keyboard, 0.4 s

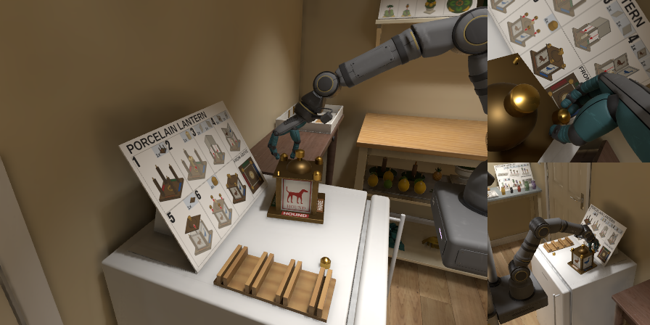R 107 323 792, 1 100 2, -100 1 9, 28, tips 13 19 104, 18 60 105, 3 60 105. Base. Camera 459, -1 40 92, 100 3 0

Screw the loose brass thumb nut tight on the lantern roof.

> a1 f2 w1 q42
